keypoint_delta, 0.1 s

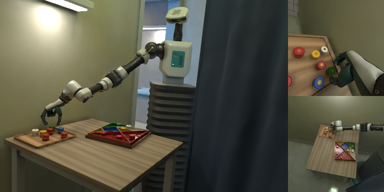R -477 350 1147, 0 100 1, -99 0 -17, 46, tips 15 16 124, 24 77 125, 7 78 126, -10 40 66, -21 39 59. Base. Camera 1206, 1 14 99, 100 -9 0

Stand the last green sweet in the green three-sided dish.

R501506501492501497506500499t500505500i500495500m500494499r500500500l500500500 B500500500
